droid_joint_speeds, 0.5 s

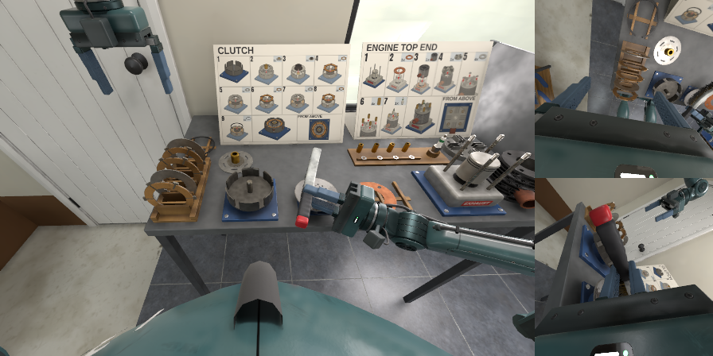R joints 42 68 -79 119 35 26 -58, 403 -101 78, 42 90 6, 15 -14 98, 17. L joints 124 34 -111 70 116 -98 33, 535 243 266, 0 0 -100, 0 -100 0, 110. Torso joints 325. Base. Camera 110 -2 434, 70 -2 -72, -3 -100 0

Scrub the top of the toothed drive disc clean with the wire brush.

[-0.30, 0.12, 0.11, 0.29, 0.21, -0.05, -0.41, 1.00, 0.00, 0.00, 0.00, -0.01, 0.00, 0.00, -0.01, 0.00, 0.000, 0.000, 0.000, 0.000]
